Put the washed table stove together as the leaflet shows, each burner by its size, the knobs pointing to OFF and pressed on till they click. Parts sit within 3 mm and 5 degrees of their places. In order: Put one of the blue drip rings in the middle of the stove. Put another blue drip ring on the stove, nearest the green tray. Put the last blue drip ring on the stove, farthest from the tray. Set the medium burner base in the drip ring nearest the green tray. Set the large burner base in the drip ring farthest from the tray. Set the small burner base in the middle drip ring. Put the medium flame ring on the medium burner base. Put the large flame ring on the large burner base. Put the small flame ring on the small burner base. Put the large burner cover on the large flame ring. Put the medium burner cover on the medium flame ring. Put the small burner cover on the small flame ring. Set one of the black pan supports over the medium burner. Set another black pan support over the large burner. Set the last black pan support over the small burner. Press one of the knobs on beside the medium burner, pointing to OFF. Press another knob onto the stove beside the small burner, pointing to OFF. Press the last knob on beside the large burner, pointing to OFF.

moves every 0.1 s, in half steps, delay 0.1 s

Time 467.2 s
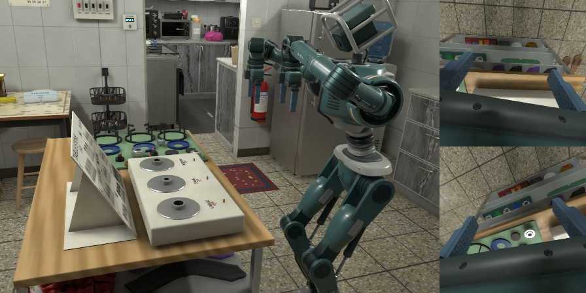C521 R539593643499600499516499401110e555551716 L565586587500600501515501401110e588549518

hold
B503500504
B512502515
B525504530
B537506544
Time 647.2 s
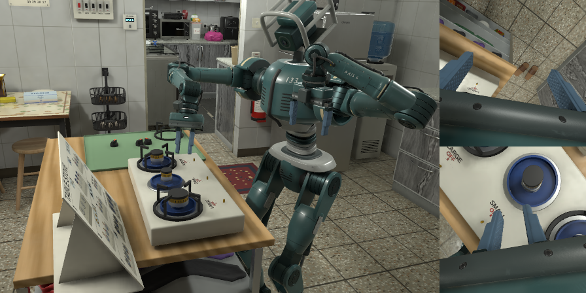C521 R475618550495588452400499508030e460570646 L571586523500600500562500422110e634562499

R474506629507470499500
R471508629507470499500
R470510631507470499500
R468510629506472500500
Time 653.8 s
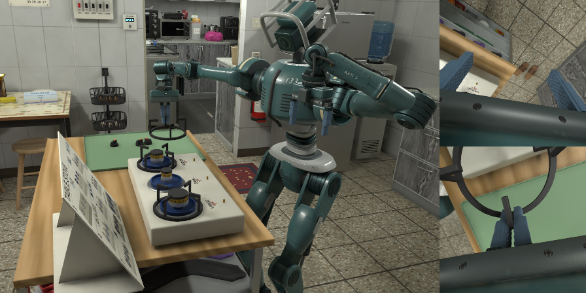C521 R452615615506597475403500477006e469575700 L571586523500600500562500422110e634562499

R532488374497532500500
R530494375497532500500
R530498375499532501500
R532502374499532501500e486492375
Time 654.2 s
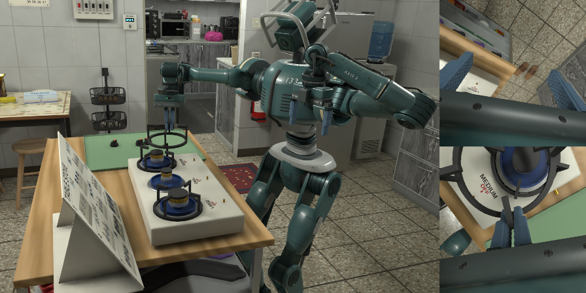C521 R459613588500597474400500501006e460575676 L571586523500600500562500422110e634562499

R532508376497532500500e499490380
R530520378497532500500
R527534389497532503500
R521548411497528503500
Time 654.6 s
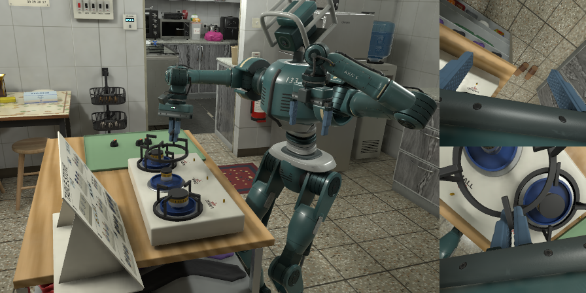C521 R466615561493597475403500524006e459574649 L571586523500600500562500422110e634562499

R514558440497524500500
R505552470497516500500
R500540489499508501500
R499522499499504501500
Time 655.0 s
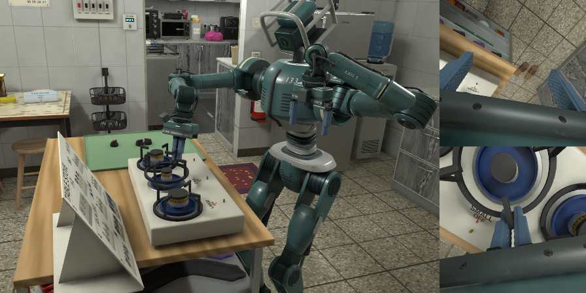C521 R470626547489597476409499541006e463578634 L571586523500600500562500422110e634562499

hold
hold
hold
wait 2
R499498501497500500500
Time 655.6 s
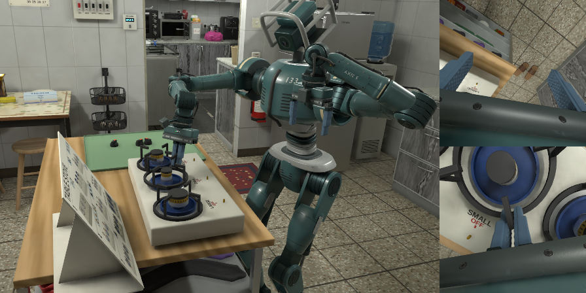C521 R469629547488596477410499543006e463580634 L571586523500600500562500422110e634562499

R500500503496500501500
R501502501496500501500
R503506500
R503508500
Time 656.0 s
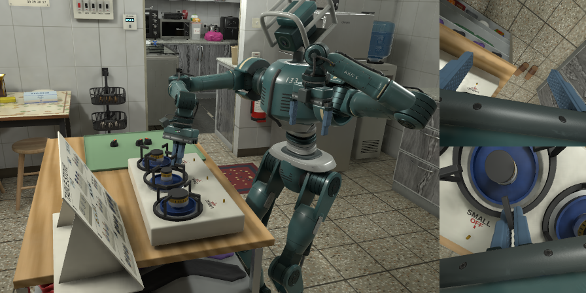C521 R469630547488596475410500543006e463580635 L571586523500600500562500422110e634562499

R501508501
R500508500
R500508500
R500508500
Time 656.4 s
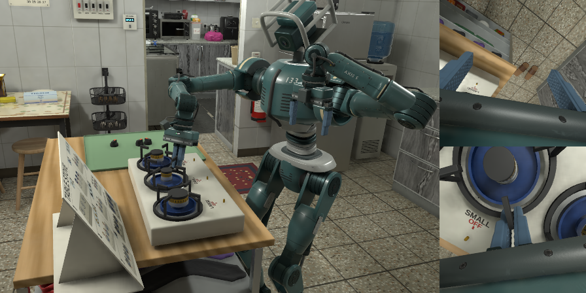C521 R470632547488596475410500543006e463581635 L571586523500600500562500422110e634562499

R500506500
R500506500
R500508500
R500506500
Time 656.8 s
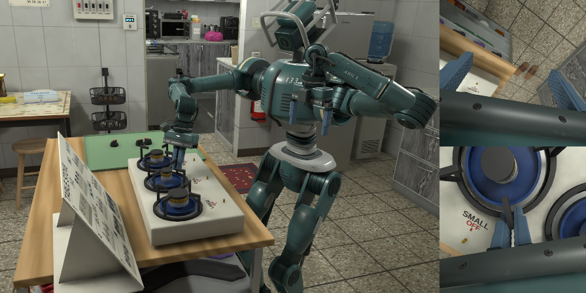C521 R470634547488596475410500543006e463582635 L571586523500600500562500422110e634562499

hold
R500500500
hold
hold
R500502500500500500524
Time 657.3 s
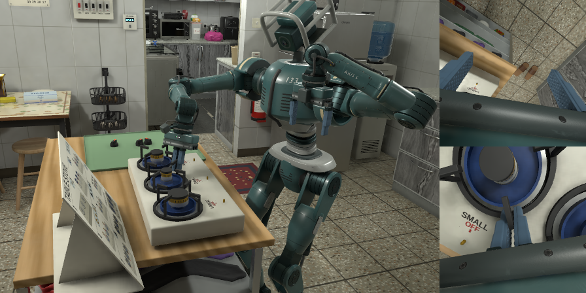C521 R470635547488596474410500543006e463583636 L571586523500600500562500422110e634562499

hold
hold
hold
hold
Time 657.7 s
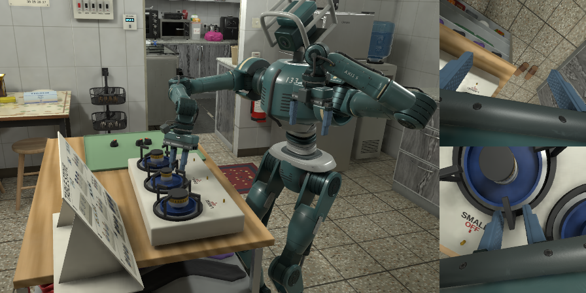C521 R470635547488596474410500543030e463583636 L571586523500600500562500422110e634562499

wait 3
R500478500
R500456500
R500444500
R499446501
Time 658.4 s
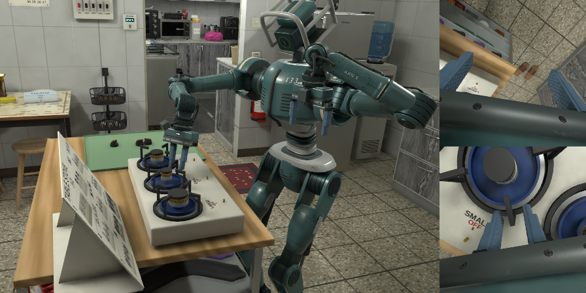C521 R470630547488596474410500543030e463581636 L571586523500600500562500422110e634562499

R497460506
R494474511
R486480529501502499500
R475480552
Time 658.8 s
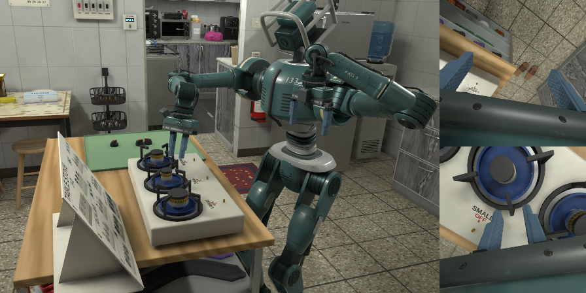C521 R469622548488596474410500543030e462577636 L571586523500600500562500422110e634562499

R463486577504502499500
R454494596504502499500
R448500610503502497500
R445506616503502497500
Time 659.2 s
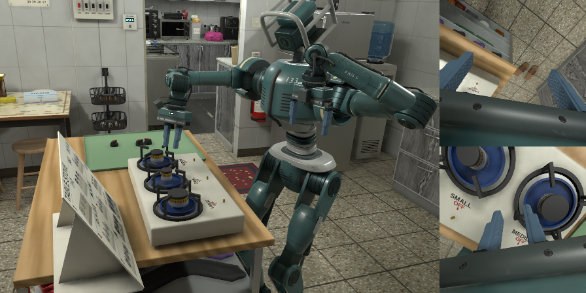C521 R461618564488596476410500544030e459576651 L571586523500600500562500422110e634562499

R445506616506504497500
R443506617506504497500
R445508616506502497500e520492602
R445508616504502499500
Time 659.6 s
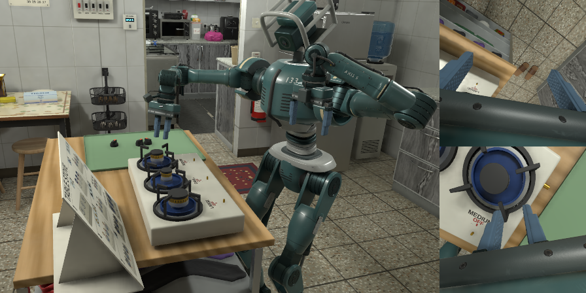C521 R449619589489597479411500546030e460577675 L571586523500600500562500422110e634562499

R443508617504504499500
R445508619504504496500
R445510616504504496500
R443514614504504499500
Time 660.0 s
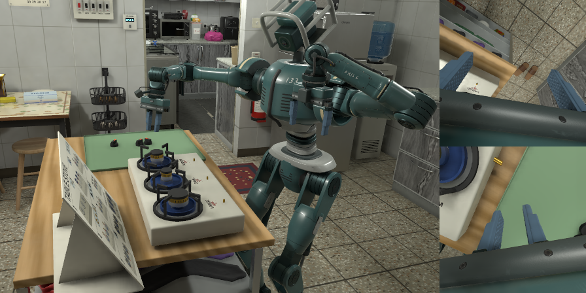C521 R437621615491598482412500548030e467576695 L571586523500600500562500422110e634562499

R445520613504502499500
R446524615504502499500
R446532612504504499500
R449542606504504499500
